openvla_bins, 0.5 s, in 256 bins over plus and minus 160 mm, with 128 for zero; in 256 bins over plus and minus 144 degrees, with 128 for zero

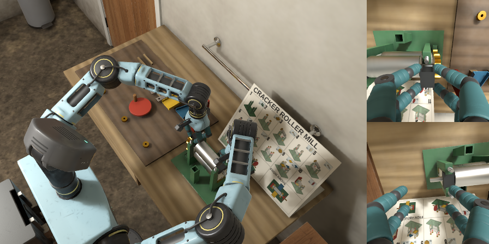R 173 153 1209, 0 57 82, -51 -71 49, 66, tips 19 -41 131, 19 41 131, -19 40 131, -19 -40 131. L 50 46 1313, 1 58 82, -58 -66 47, 17, tips 19 16 130, 19 -18 131, -19 -17 131, -19 17 130. Base. Camera 2119, -1 -57 -82

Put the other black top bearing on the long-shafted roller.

127 127 128 128 128 128 149 128 128 128 128 128 128 128 128 128 128 128 128 128 133 135 128 128 128 5 128 129 128 128 128 127 128 128 127 128 128 128 128 128 128
